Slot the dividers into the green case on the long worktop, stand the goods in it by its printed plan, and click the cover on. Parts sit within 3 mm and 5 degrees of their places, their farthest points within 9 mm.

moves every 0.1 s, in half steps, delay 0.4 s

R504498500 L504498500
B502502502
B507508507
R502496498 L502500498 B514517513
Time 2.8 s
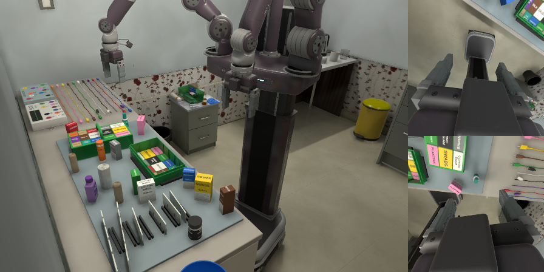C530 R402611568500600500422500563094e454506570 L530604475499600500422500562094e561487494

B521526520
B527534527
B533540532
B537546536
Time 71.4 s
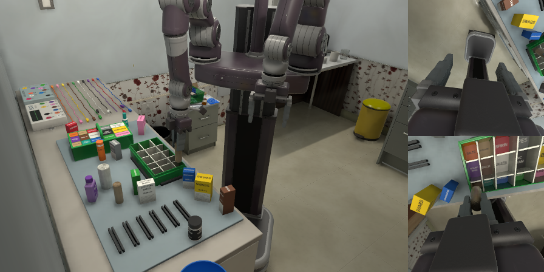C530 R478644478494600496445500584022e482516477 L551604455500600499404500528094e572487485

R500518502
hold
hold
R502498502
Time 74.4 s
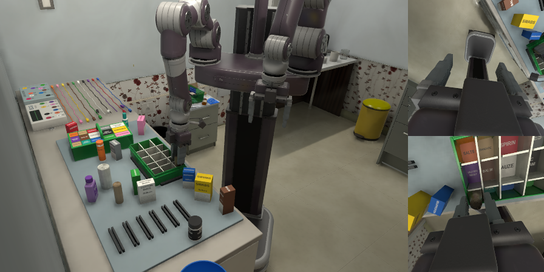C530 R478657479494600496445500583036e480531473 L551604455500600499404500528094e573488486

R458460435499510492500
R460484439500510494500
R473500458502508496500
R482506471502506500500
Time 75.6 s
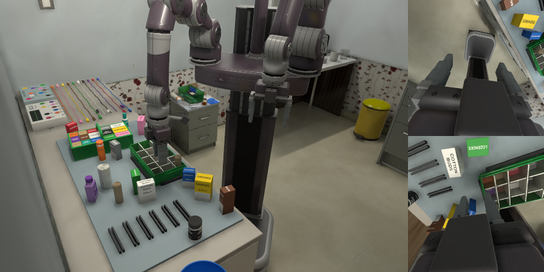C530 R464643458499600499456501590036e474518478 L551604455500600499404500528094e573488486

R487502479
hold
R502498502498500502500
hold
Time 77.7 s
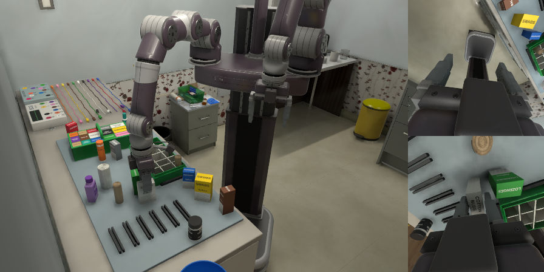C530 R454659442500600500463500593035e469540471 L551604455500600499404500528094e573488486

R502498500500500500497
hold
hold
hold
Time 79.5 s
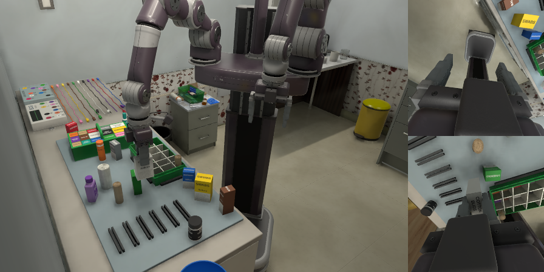C530 R453633445499600499453500588027e471519478 L552604455500600500404500528094e573488486

R474520584502426500500
R476520583502428500500
R478520583502428500500
R476520585500426500500
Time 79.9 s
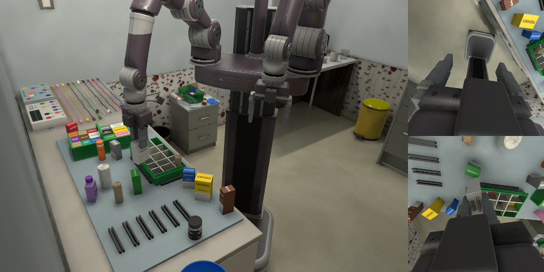C530 R447631463500600499418500557027e466510487 L551604455500600499404500528094e573488486

R474522588500426500500
R472524592500428502500
R473524598500428502500
R476522589500440502500
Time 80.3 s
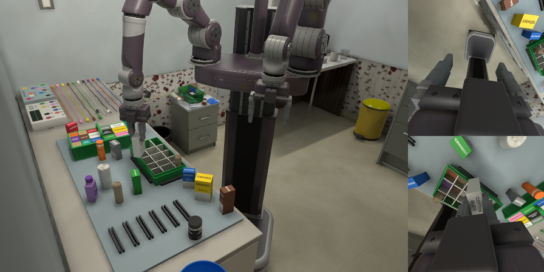C530 R442635480500600500400500508027e458510493 L551604455500600499404500528094e573488486

R481516569500458500500e469516548 Le500500498
R489510541500476500500e486512535 Le500500498
R497502518e495506516
Re502500506
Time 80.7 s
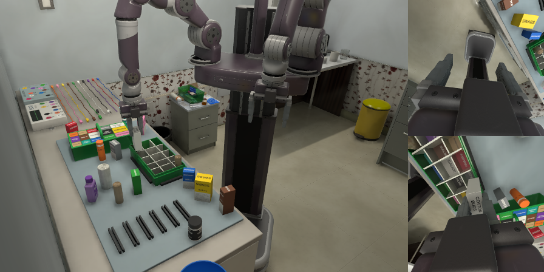C530 R437640499500600500409500458027e448513503 L551604455500600499404500528094e573488486

hold
hold
R500508502e502512504 Le500500498
R500518500e504522504 Le500500498
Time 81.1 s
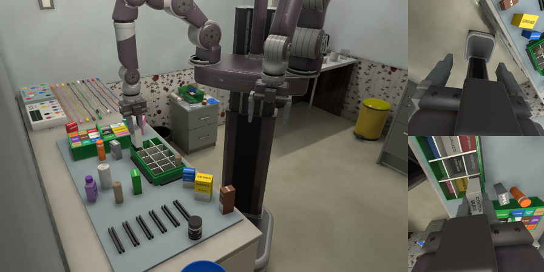C530 R435642506500600500417500445027e444515510 L551604455500600499404500528094e573488486

R502524500e502526502 Le500500498
R504522500
hold
R502502502
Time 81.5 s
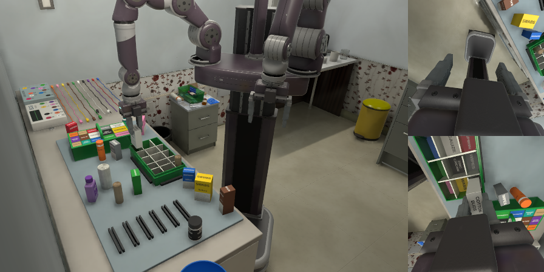C530 R434644506500600500416500445027e444516510 L551604455500600500404500528094e572487485

R502498502
hold
R504500500
R502510500e504514504 Le500500498
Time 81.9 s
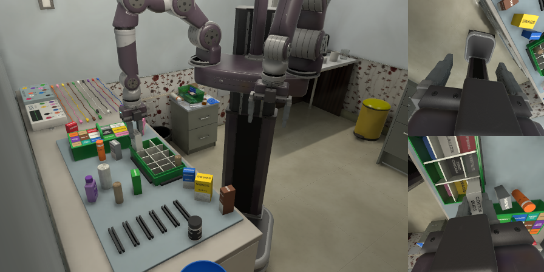C530 R434648506500600500416500445027e443521510 L551604455500600499404500528094e572487485

R502522502498500498500e504526506 Le500500498
R500534502e500536506 Le500500498
R500540502e498542504 Le500500498
R502534502e498536502 Le500500498
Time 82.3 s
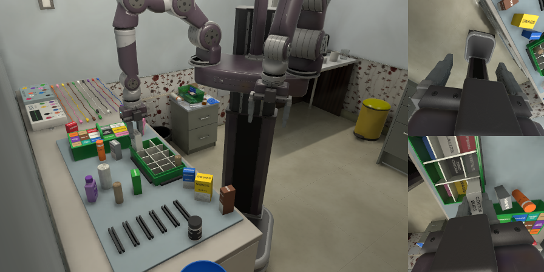C530 R434648506500600500416500445027e443521510 L551604455500600499404500528094e572487485

R502522502e500524500 Le500500498
R502510500e502512500 Le500500496
Re500504498
hold
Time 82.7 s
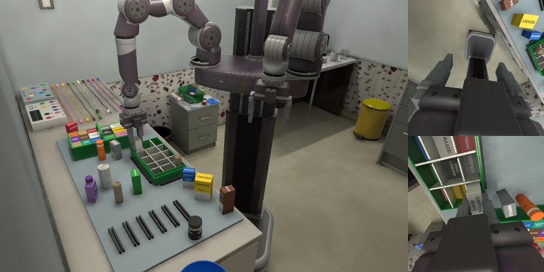C530 R434656506501600500416501445027e444528511 L551604455500600499404500528094e572487485

hold
R502500502500500500509
hold
hold
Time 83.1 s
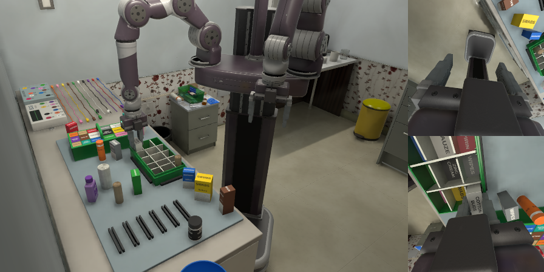C530 R434658506501600499416500445027e443531511 L551604455500600499404500528094e572487485

R502498500
hold
R502494502
R502488502
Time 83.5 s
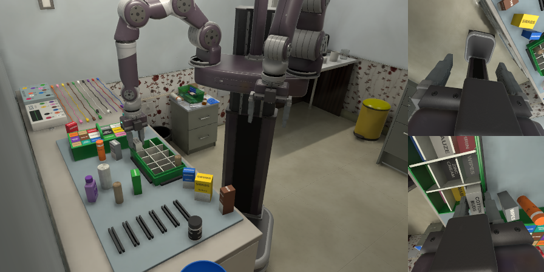C530 R434659506501600500416500445036e443532511 L551604455500600499404500528094e572487484

R502474502
R502462500
R498446502500498500500 Le504502504
R490438501500496500500
R472452502500492500500
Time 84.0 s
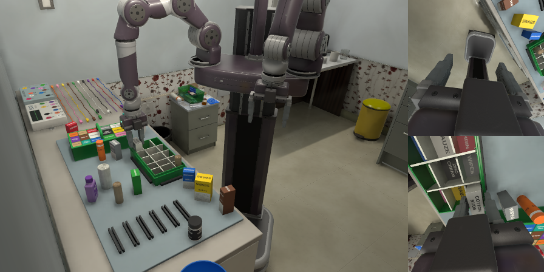C530 R434657506501600499416500445036e443531511 L551604455500600499404500528094e572487484

R452474501500488500500
R428498501502482500500
R414512498502478500500
R426516499500482502500
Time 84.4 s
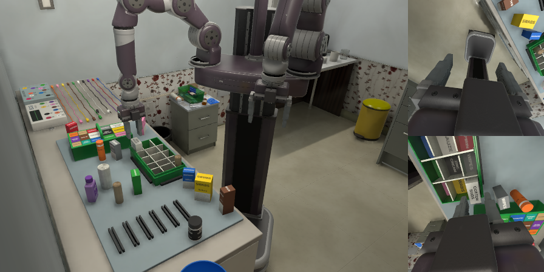C530 R432646506500600499418500443036e443521511 L551604455500600499404500528094e572487485

R452510499500488502500
R478504500500494502500
hold
hold
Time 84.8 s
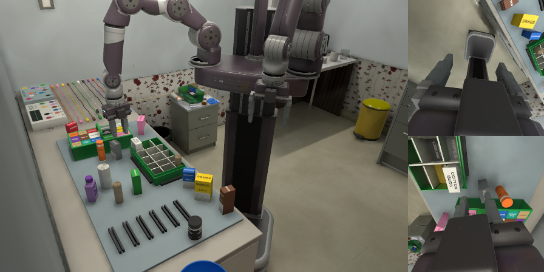C530 R417647505501600500426501433036e439522514 L551604455500600499404500528094e572487485

hold
R502510500 Le493494491
R502526500
R502544500
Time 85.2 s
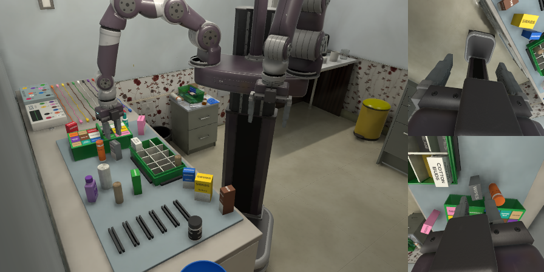C530 R412648506501600500428500430036e436525515 L551604455500600499404500528094e572487485

R502554502
R502544502
R504530502
R504514500
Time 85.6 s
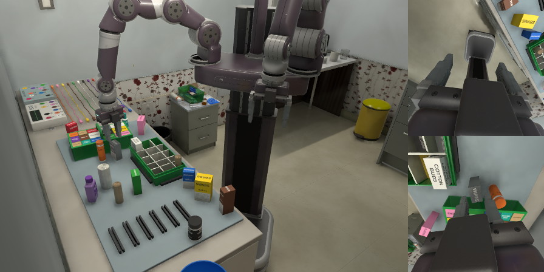C530 R412652505501600500428500430036e435527514 L551604455500600499404500528094e571486484

R502504500
hold
hold
R502496502500500500497
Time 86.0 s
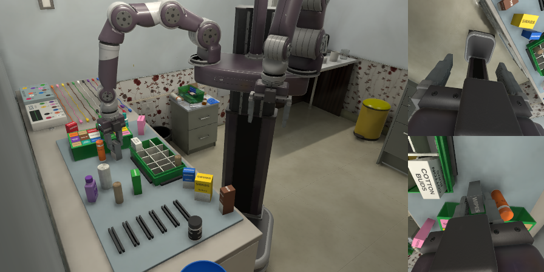C530 R412661506501600500428500430036e433536513 L551604455500600499404500528094e571486484

R502496502500500500496
hold
R504498500500500500497
hold
R502498502500500500497
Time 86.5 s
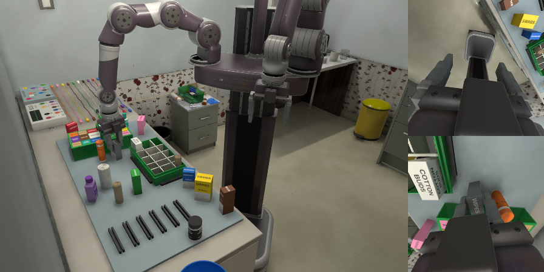C530 R412661505500600500428500430032e433537513 L551604455500600499404500528094e571486484

R502498502
hold
hold
hold
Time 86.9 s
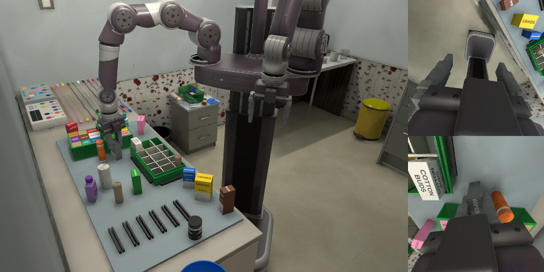C530 R412661505501600500428500430027e433537513 L551604455500600499404500528094e571486484

hold
R502494500
R502488500
R502476500
R504460502
R510436499
R518418495500502500500
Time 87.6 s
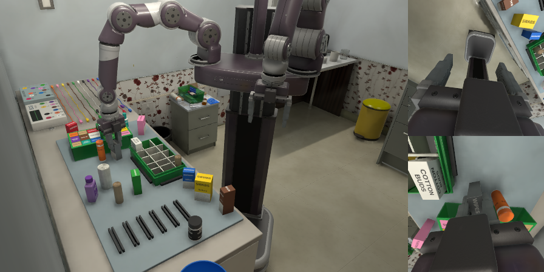C530 R412661505501600500428500430027e433536513 L551604455500600499404500528094e571486484

R535418490500504500500
R551428486500508500500
R568446479500512500500
R580462471500516500500
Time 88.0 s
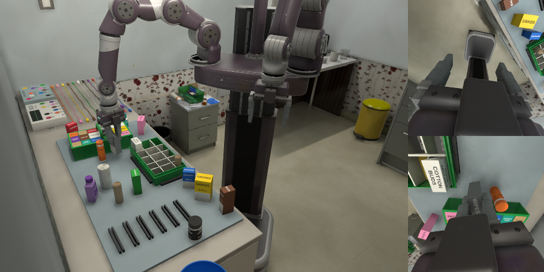C530 R413651505500600500428500430027e435529514 L551604455500600499404500528094e571486484

R592478468500518498500
R597486467500518498500
R578498475500514498500
R551506484
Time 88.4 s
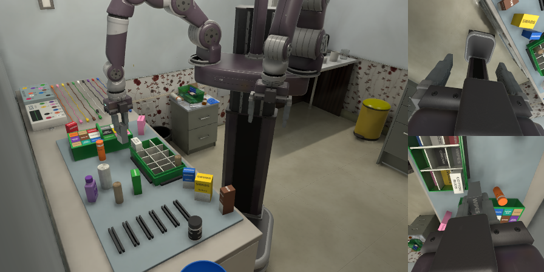C530 R424638501499600500424499435027e443515512 L551604455500600499404500528094e571486484

R526508494498504498500
hold
hold
hold
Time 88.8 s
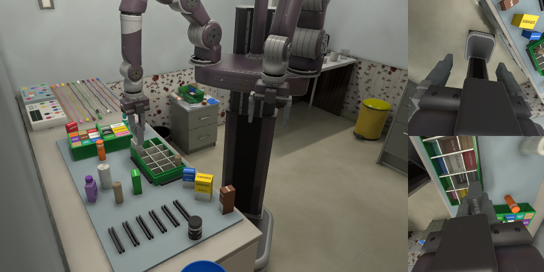C530 R440636495500600500417500444027e453510504 L551604455500600499404500528094e571486484

hold
hold
R504498500
R504498500
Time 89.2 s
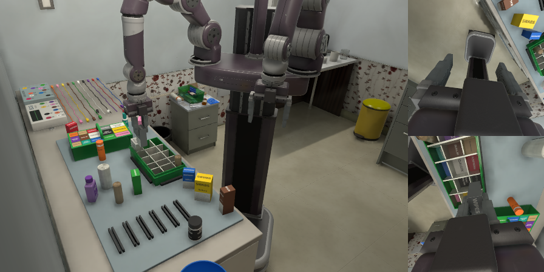C530 R442637494501600500416500445027e454511503 L551604455500600499404500528094e571486484

hold
hold
R502518500
R502538500
R502546502
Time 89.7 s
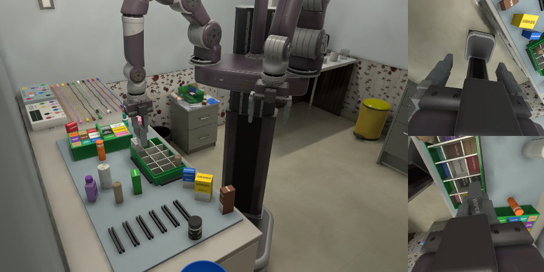C530 R443637494501600500416500445027e454511503 L551604455500600499404500528094e571486484

R502540502
R502534502
R502526500
R502514500
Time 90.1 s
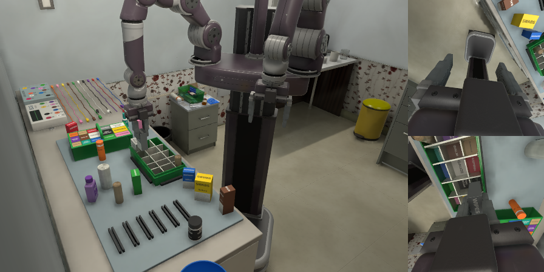C530 R443642494501600500416501445027e452514501 L551604455500600499404500528094e571486484

hold
hold
hold
hold
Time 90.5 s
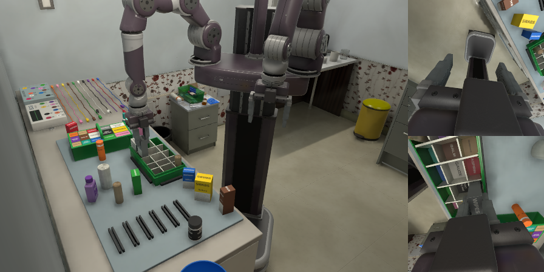C530 R443649494501600500416501445027e451522501 L551604455500600499404500528094e571486484

hold
R502498502
hold
R500498502
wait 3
R504508502
R502522502
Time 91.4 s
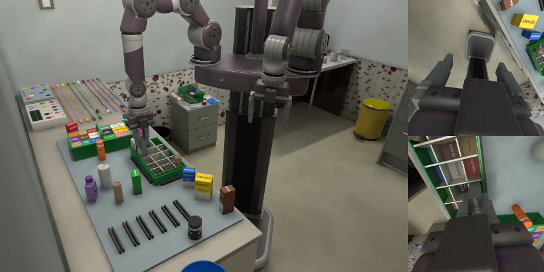C530 R442650494501600500416500445027e451523501 L551604455500600499404500528094e571486484

R502536502
R500540500
R500534500
R502522500
R502510502
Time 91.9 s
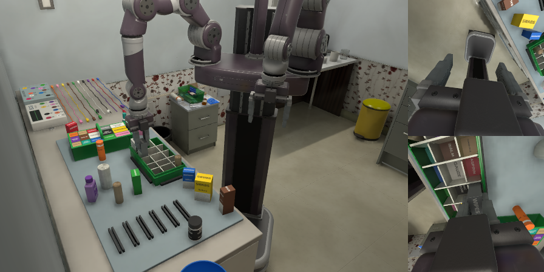C530 R442653494501600500416500445027e451525501 L551604455500600499404500528094e571486484

hold
hold
hold
R502498500500500500509
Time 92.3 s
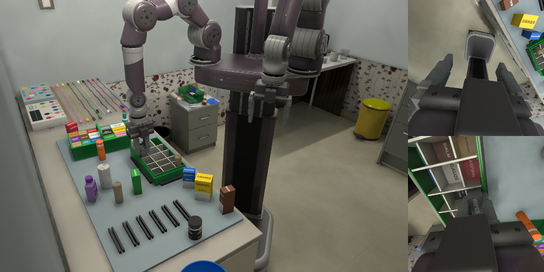C530 R442660494501600500416501445027e450532500 L551604455500600499404500528094e571486484

hold
hold
hold
hold
R502494502
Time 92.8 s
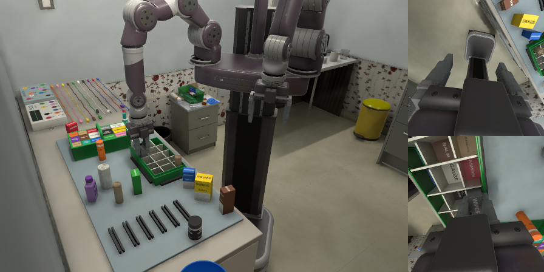C530 R442660494501600500416500445035e450533500 L551604455500600499404500528094e571486484

R502488502
R502474502
R502460502
R492440503
R478430504e482432505 Le500500502
R447444510
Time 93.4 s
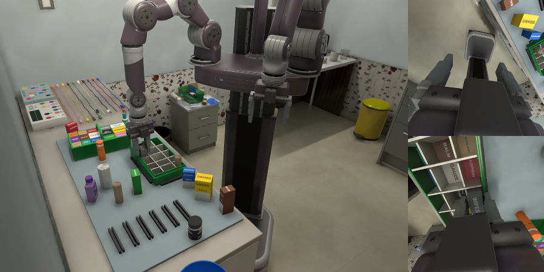C530 R442659494501600500416500445036e450532501 L551604455500600499404500528094e571486484

R417470516500500500500
R390488518
R380494520502500502500
R378498520
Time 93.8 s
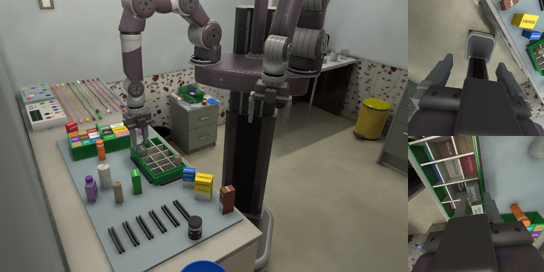C530 R440648494500600499416500445036e449521502 L551604455500600499404500528094e571486484

R384498520
R413496516
R443496510
R474498504
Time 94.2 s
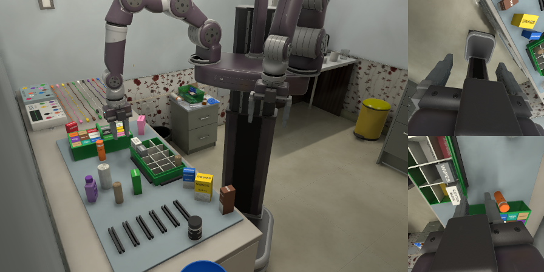C530 R419644498501600499416500445036e441521509 L551604455500600499404500528094e571486484

R492498501
hold
hold
R502510500
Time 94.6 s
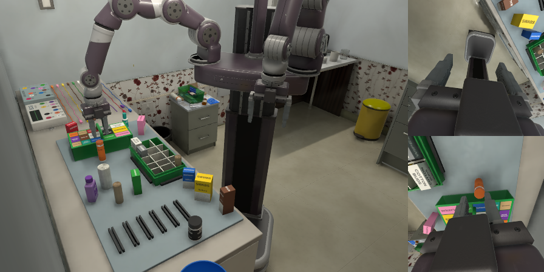C530 R400644501501600500416500445036e434526514 L551604455500600499404500528094e572486484

R502526500
R502544500
R504554502
R504548502
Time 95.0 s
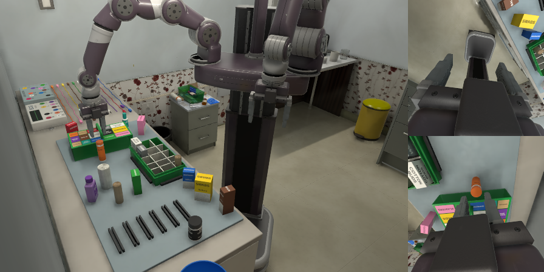C530 R399644501500600500416500445036e434527514 L551604455500600499404500528094e572486484

R502532502
R502514500
hold
hold
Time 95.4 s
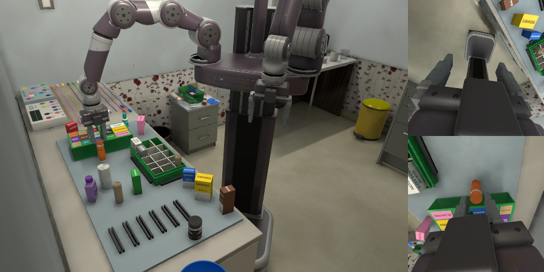C530 R399652501500600500416500445036e432534514 L551604455500600499404500528094e571486484

hold
R502498502500500500497
R502498502500500500496
R502496502500500500497
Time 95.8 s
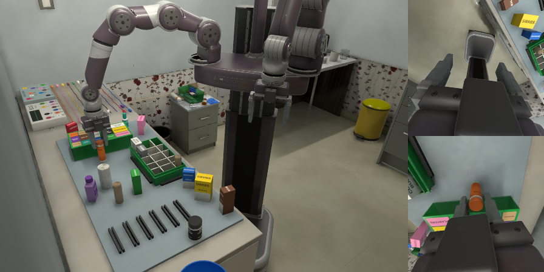C530 R399657501500600500416500445036e431538513 L551604455500600499404500528094e572486484

hold
R504498500500500500497
R504498500
R502498502500500500497
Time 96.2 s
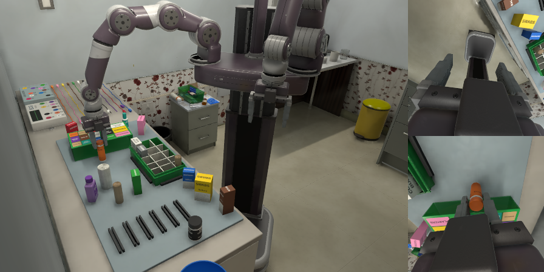C530 R399657501500600500416500445030e431538513 L551604455500600499404500528094e571486484

R502498502
hold
hold
R502496500
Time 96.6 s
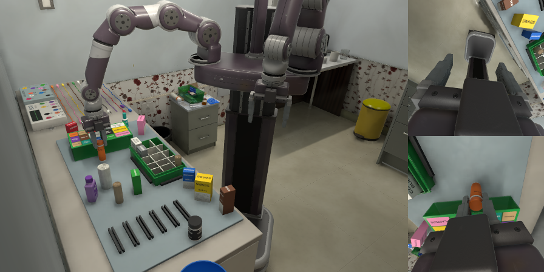C530 R399657501500600500416500445027e431538513 L551604455500600499404500528094e572486484

R502492500
R502480500
R502466502
R508444499
R521418493
R542412479
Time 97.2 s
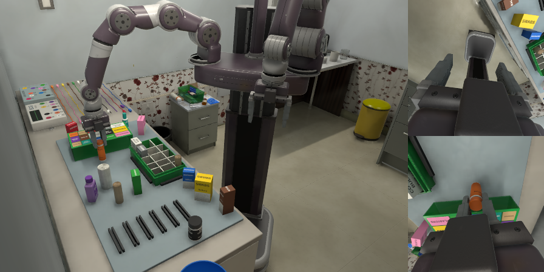C530 R399656501500600500416500445026e431538513 L551604455500600499404500528094e572486484

R567430465
R589460454
R604486445
R612502442
